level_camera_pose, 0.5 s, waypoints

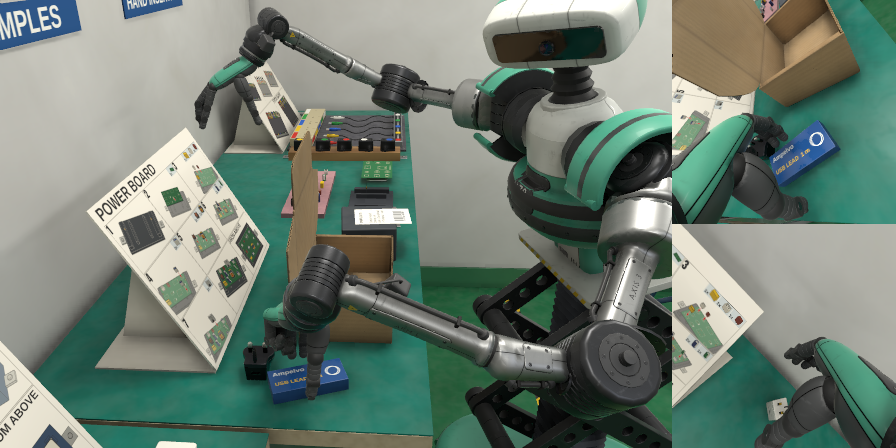R -235 319 1233, -1 100 0, -99 -1 -15, 96, tips 15 -12 123, 21 106 124, 4 106 125, -13 107 122, -28 104 102. L -58 522 656, -10 99 -4, 26 -1 -97, 74, tips 15 -2 124, 24 -92 125, 7 -91 125, -10 -40 66, -22 -39 59. Base. Camera 571, -1 42 91, 100 3 0
R441580558499600500401499485096t500500500i500500500m500500500r500500500l500500500 L486630414490599496526499403074t500500500i500500500m500500500r500500500l500500500 B500500500

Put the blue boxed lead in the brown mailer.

L486640420490599496526499403075t499501500
